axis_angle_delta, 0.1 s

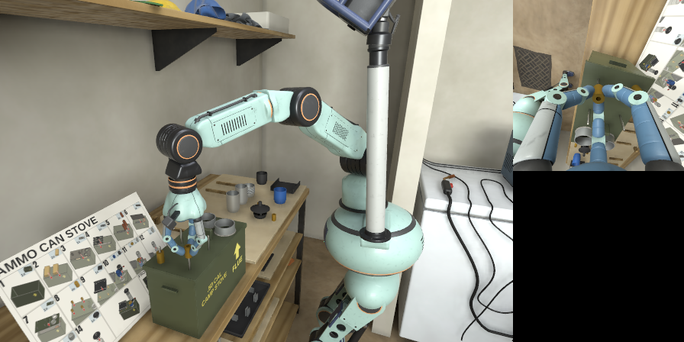R 320 568 240, 0 -1 -100, 96 -27 1, 12, tips 0 -15 146, 13 7 146, -11 6 146. Base. Camera -66 1107 659, 35 -87 -34, -93 -37 0

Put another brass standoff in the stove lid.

position: 0.0 0.0 -0.5; gripper: 0.0; thumb: 0.0 0.6 -0.3; index: -0.9 -0.5 -0.4; middle: 0.9 -0.4 -0.5
base: 0.0 0.0 0.0
